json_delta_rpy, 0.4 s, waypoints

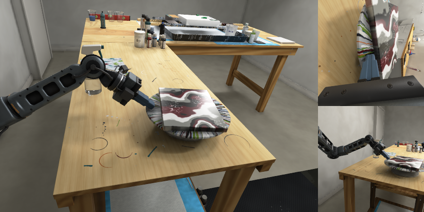R 670 -415 943, -16 -81 -57, -10 -56 82, 0. Camera 96 -259 1315, 80 -26 -53, -25 -96 9

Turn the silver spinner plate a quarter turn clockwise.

{"arm": {"position": {"x": 5.2, "y": -0.9, "z": -3.6}, "rotation": {"roll": 0.1, "pitch": 0.0, "yaw": -0.5}}}
